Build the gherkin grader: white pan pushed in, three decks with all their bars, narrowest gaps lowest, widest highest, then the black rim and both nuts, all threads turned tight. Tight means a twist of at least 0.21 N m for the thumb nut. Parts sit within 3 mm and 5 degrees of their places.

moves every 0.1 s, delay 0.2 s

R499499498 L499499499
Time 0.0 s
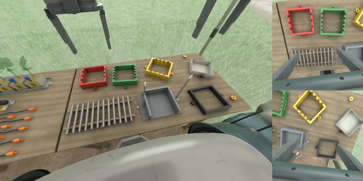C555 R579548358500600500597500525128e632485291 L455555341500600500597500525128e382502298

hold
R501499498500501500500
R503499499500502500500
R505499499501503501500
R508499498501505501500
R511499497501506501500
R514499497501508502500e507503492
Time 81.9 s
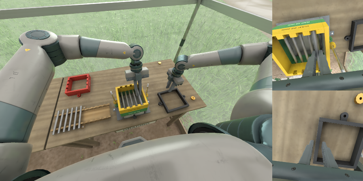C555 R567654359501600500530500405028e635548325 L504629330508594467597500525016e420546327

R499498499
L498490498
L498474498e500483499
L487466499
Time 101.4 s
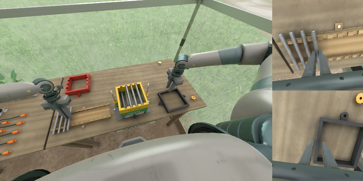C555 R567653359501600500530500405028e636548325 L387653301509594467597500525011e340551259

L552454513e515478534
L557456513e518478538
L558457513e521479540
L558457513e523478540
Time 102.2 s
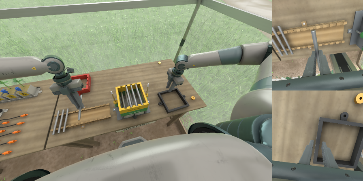C555 R567653359501600500530500405028e635548325 L419627309508594467597500525011e350539277

L557457512e536473538
L557457513e539472537
L557457513e541473535
L557457513e543474533
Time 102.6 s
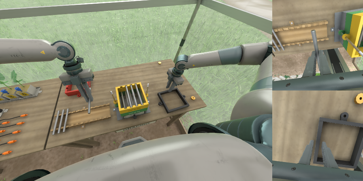C555 R567654359501600500530500405028e635549325 L439612314508594467597500525011e363529293

L558458513e544475531
L559461513e548477531
L560468514e550480530
L558490513
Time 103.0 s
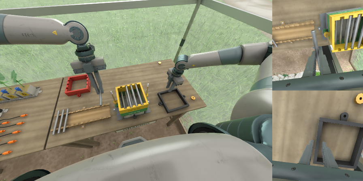C555 R567654359501600500530500405028e635549325 L455600318508594467597501525011e374523301

L553514512
L540540509
L527556506
L516561503e517536518
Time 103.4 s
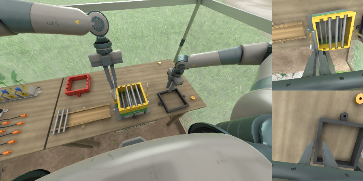C555 R567654359501600500530500405028e635549325 L475600323508594466597501525011e392521313

L510558501
L505546500
L502536498
L500529499
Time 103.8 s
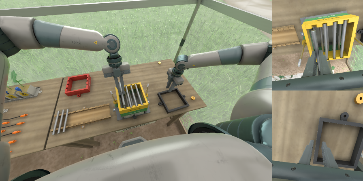C555 R567654359501600500530500405028e635548325 L480619324508594466597500525011e397532318

L499525498501500500500
L499518499
hold
L499503499
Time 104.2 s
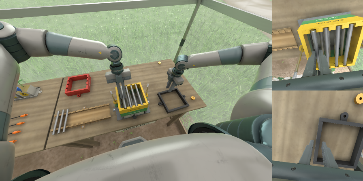C555 R567654359501600500530500405028e635549325 L480627324508594467597500525011e398536319

hold
hold
hold
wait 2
L498499498
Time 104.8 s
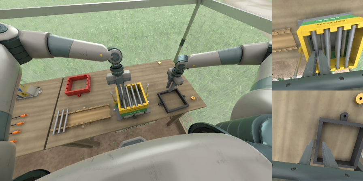C555 R567654359501600500530500405028e635549325 L480629324508594467597500525011e398538319

hold
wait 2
L499499498500500500510
L499499498500500500508
hold
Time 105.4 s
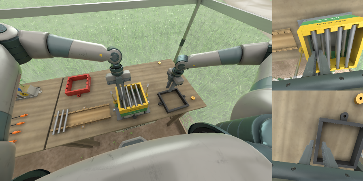C555 R567654359501600500530500405028e635548325 L479629324508594467597500525011e397538319

hold
L499491499
L499475499e499482497
L491467507501500500500e494478494
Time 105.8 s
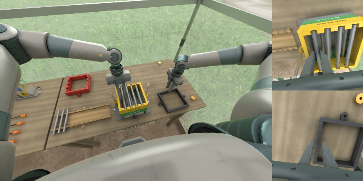C555 R567654359501600500530500405028e635548325 L479628324508594467597500525019e397538319

L476470520503500501500
L462481532504500501500
L451491541505500501500
L446499544506500501500
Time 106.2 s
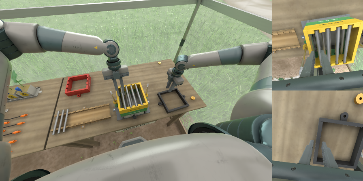C555 R567654359500600500530500405028e635549325 L474619329508595469597500525019e393532317

L444504545506500502500e478503488
L443508543506500502500e480505489
L443512541507500502500e480508489
L442517538507500502500e480511489
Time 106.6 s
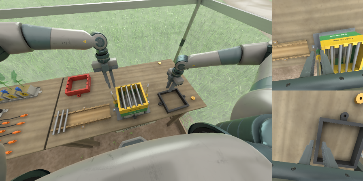C555 R567654359501600500530500405028e635549325 L459620342507596474597500525019e387532313

L441522536507500502500
L440526534507500502500
L441528532507500502500
L441529531508500503500
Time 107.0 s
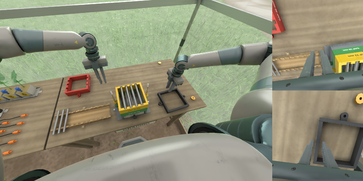C555 R567654359501600500530500405028e635549325 L438626356505598481597499525019e379537308

L441529531508500503500
L441529531508500503500
L441529531507500502500e493519496
L441529531507500502500
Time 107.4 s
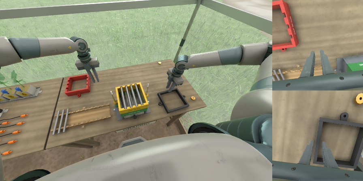C555 R567654359501600500530500405028e635549325 L420636367503599489597500525019e374543305

L442529531507500502500
L446526529507500502500
L454522524506500502500
L467515517505500502500
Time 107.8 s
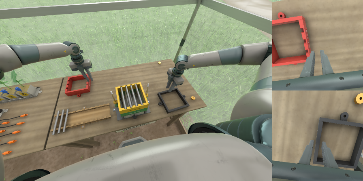C555 R567654359501600500530500405028e635549325 L402645377501600496597500525019e372549304

L481509509
hold
hold
L499499499
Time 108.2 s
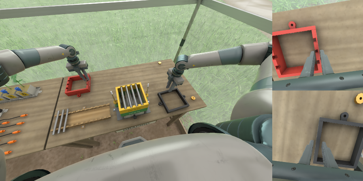C555 R567654359501600500530500405028e635549325 L393649381500600499597500525019e372553304

hold
hold
hold
L500499499
hold
L501499499
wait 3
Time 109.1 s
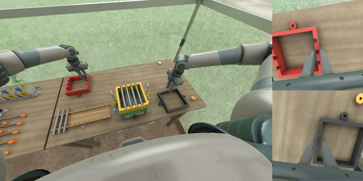C555 R567654359501600500530500405028e635549325 L393649381500600500597500525019e372553304

L500509499500500500519
L500519499
L500528499
L500530499
L499529499
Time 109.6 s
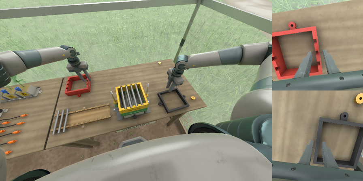C555 R567654359501600500530500405028e635549325 L394653382500600500597500525038e373556305

L500525499501500499500
L499516499
L499508499
hold
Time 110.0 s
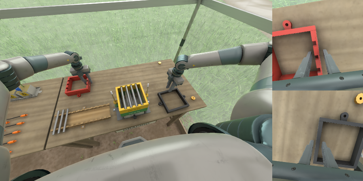C555 R567654359501600500530500405028e635548325 L394662381500600500597500525038e374561305

hold
hold
L500499499500500500462
hold
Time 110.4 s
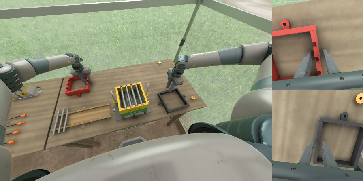C555 R567654359501600500530500405028e635549325 L393664382501600500597499525038e374562305

hold
hold
L500498498
L500492498
L502483498500499500500
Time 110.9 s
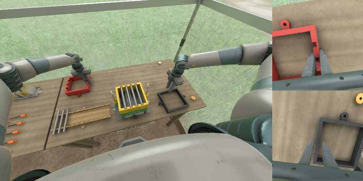C555 R567654359501600500530500405028e635549325 L393664382500600500597500525014e375562305

L511468496500494500500
L523455493500488501500e499469502
L535446489500483501500e500462503
L543445486499479501500e504462504
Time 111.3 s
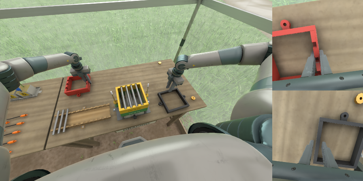C555 R567654359501600500530500405028e636548324 L395660381501600500596499527014e373559304

L547446485499477501500e507464505
L548447485499476500500e510464506
L549447485499476500500
L549447485499476500500
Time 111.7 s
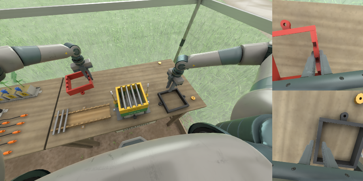C555 R567654359501600500530500405028e635549325 L409642378500600501587500550014e373544305

L550447484499476500500
L550447485500476500500
L550447484499476500500
L549447485499476501500
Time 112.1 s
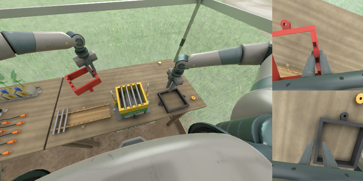C555 R567653359501600500530500405028e635548325 L425625373501600501570499571014e377532306

L549447485499476500500
L549448485499476500500e529464508
L549449484499476500500e531463507
L549451483499476500500e533463506
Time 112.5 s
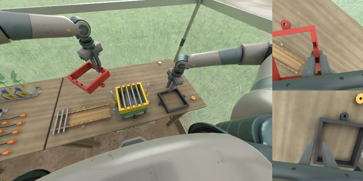C555 R567653359501600500530500405028e635548325 L438610370500600501551499586014e382524307

L550458481499476500500
L550466479500476500500
L551479475500476500500
L551490472499476500500
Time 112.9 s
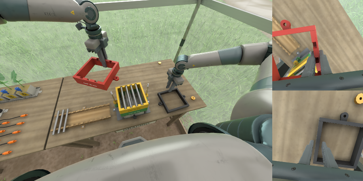C555 R567654359501600500530500405028e635549325 L454596365500600500526499597014e391512309

L553502468499476500500
L552511466499476500500e539488510
L548518468499479500500
L540523472499482500500
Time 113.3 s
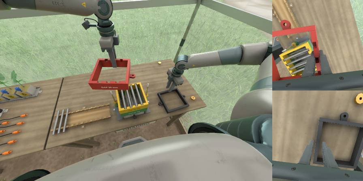C555 R567654359501600500530500405028e635548325 L471591357500600501498499600014e402504311

L527522480499488499500
L513518488
L504511494
L500505497
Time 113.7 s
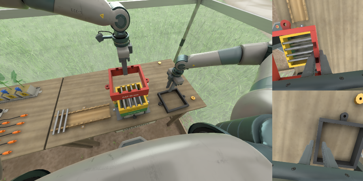C555 R567654359501600500530500405028e635549325 L485598349499600501477499597014e412502313

hold
L500499498499500500500
hold
hold
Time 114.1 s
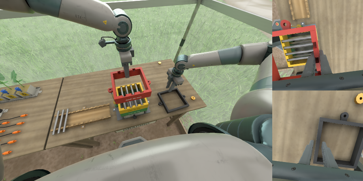C555 R567654359501600500530500405028e635548325 L486601348500600501475499597014e413503314

L499501498498500500500
L499504498
L499509498
L499513499
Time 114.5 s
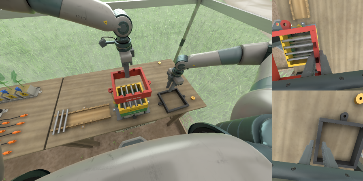C555 R567654359501600500530500405028e635548325 L486601348500600500475500597014e413504315

L499523499
L499533498
L499541498e506524512
L499544498
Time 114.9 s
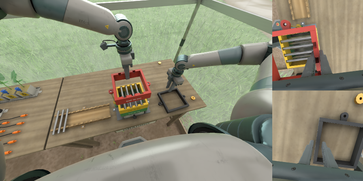C555 R567654359501600500530500405028e635548325 L486607348500600500475500597014e414508317

L499537498
L500527498
L500515498
hold
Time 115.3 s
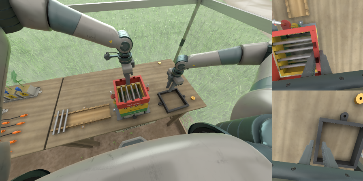C555 R567654359501600500530500405028e635549325 L486620348499600499475500597014e416514319

L499501498
hold
hold
hold
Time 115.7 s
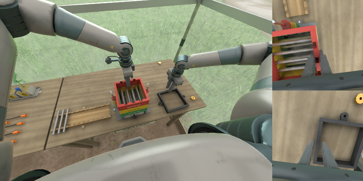C555 R567654359501600500530500405028e635549325 L486624348500600500475500597014e416516320

L499500498500500500510
L499500498500500500505
hold
hold
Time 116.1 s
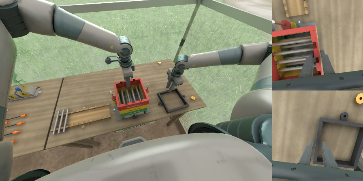C555 R567654359501600500530500405028e635549325 L486624348500600500475500597022e416516320

L500496499
L500484499
L500470499
L499459498
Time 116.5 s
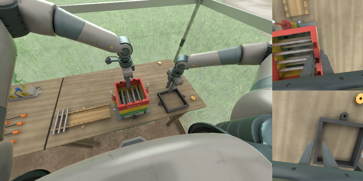C555 R567654359501600500530500405028e635549325 L486623348500600500475500597019e416516320

L496455497500501500500
L483459491499507499500e478480485
L467465484498514497500e460486480
L453477478497519496500
